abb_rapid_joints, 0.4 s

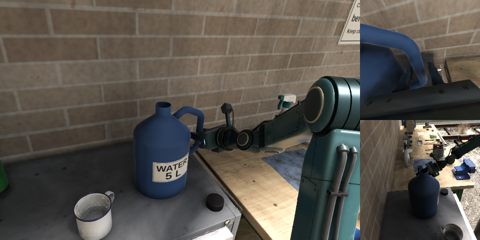R joints 30 16 122 -38 -15 -30, 521 -112 146, 91 16 -39, 17 -99 0, 40. Camera -43 244 548, 78 -40 -47, -42 -91 7
MoveAbsJ [30.3,16.1,121.9,-37.9,-15.3,-29.9], vmax, fine, tool0;
g_MoveTo 39.6;

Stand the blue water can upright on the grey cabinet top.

MoveAbsJ [31.4,14.7,122.7,-38.7,-14.4,-30.2], vmax, fine, tool0;
